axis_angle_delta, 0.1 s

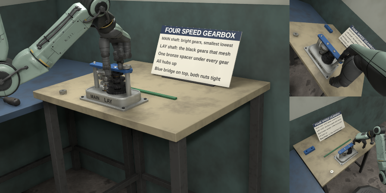R 452 -97 152, -1 0 -100, 93 36 0, 46, tips 20 11 149, 19 100 150, 8 52 89, -13 49 79. Base. Camera -427 -1104 494, 67 67 -32, 69 -72 -6

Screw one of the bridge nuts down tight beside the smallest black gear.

position: -0.2 0.0 0.4; rotation: 0.00 -1.00 0.00 0.3; gripper: 3.6; thumb: 0.1 0.8 -1.4; index: 0.1 -0.6 -1.4; middle: 0.0 0.0 -0.1; ring: 0.0 0.0 -0.1
